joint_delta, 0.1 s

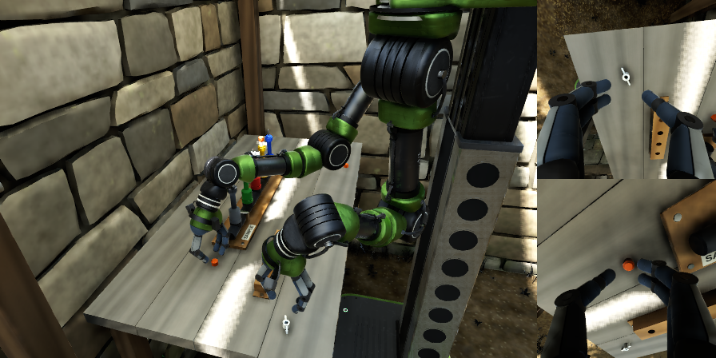R joints -46 32 69 14 -64 159, 511 256 844, 0 0 -100, -42 -91 1, 30, tips 0 -24 145, 12 23 147, -12 23 147. L joints 58 -19 141 38 -102 126, 269 399 894, 0 0 -100, 98 -18 0, 43, tips 0 30 146, 12 -29 147, -12 -29 147. Torso joints 591. Base. Camera 133 889 1476, 27 -83 -50, -96 -28 -5

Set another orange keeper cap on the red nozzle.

R500497507500496501501t500500500i500500500m500500500 L497499501499502502501t500500500i500500500m500500500 B500500500
